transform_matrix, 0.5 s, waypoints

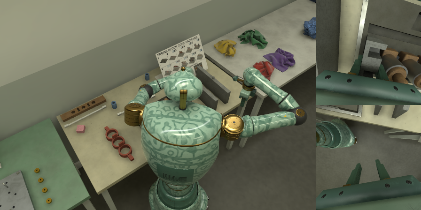R 350 -327 1108, 0 -2 -100, 93 -36 1, 42. L 515 32 928, 1 2 -100, -72 69 1, 34. Base. Camera -687 -74 2221, 63 16 -76, 20 -98 -4
right matrix: 0.363 0.932 0.002 0.350 0.931 -0.363 -0.020 -0.327 -0.018 0.009 -1.000 1.108; gripper: 0.042
left matrix: -0.692 -0.722 0.008 0.515 -0.722 0.692 0.019 0.032 -0.019 0.007 -1.000 0.928; gripper: 0.034
base: 0.000 0.000 0.000

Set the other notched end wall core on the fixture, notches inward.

right matrix: 0.363 0.932 0.002 0.349 0.931 -0.363 -0.020 -0.327 -0.018 0.009 -1.000 1.108
left matrix: -0.692 -0.722 0.011 0.515 -0.722 0.692 0.021 0.033 -0.023 0.007 -1.000 0.916; gripper: 0.022
base: 0.000 0.000 -0.001
